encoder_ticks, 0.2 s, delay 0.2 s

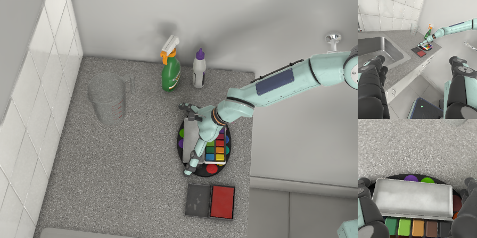R joints 58 22 27 104 -45 18 88, 603 -603 917, 54 -13 -83, -19 -98 4, 152, tips 0 -117 158, 15 117 161, -15 116 161. L joints -3 2 -5 122 43 67 -22, 498 64 1181, 25 -90 -35, -85 -38 37, 152, tips 0 92 177, 15 -91 178, -15 -91 178. Torso joints 457. Camera 797 239 2419, -11 -52 -85, -98 19 1
2708,2299,2355,3236,1537,2254,3049,152,0,-117,158,15,117,161,-15,116,161,2016,2076,1992,3437,2543,2813,1801,152,0,92,177,15,-91,178,-15,-91,178,457

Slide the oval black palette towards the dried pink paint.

2734,2286,2399,3223,1542,2294,3029,152,0,-116,159,15,117,161,-15,118,160,2016,2075,1992,3437,2543,2813,1801,152,0,92,177,15,-91,178,-15,-91,178,457
